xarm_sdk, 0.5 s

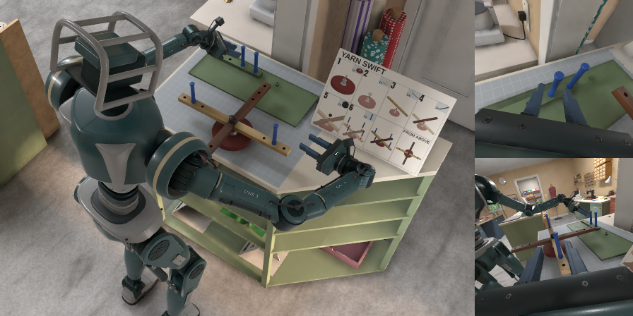R 479 -333 191, -1 100 -8, 100 1 0, 38. L 700 174 108, 70 -36 -62, -46 -89 0, 34. Base. Camera -477 -877 1598, 44 39 -81, 67 -74 1
right.set_servo_cartesian([479.1, -332.7, 191.1, 177.5, -85.4, 93.0])
right.set_gripper_position(297)
left.set_servo_cartesian([699.6, 174.2, 107.6, -180.0, -51.7, -27.2])
left.set_gripper_position(259)
base.move(0.0, 0.0, 0.0)

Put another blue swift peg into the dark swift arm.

left.set_servo_cartesian([717.7, 161.2, 95.8, -179.2, -51.6, -27.8])
base.move(0.0, -0.1, 0.0)
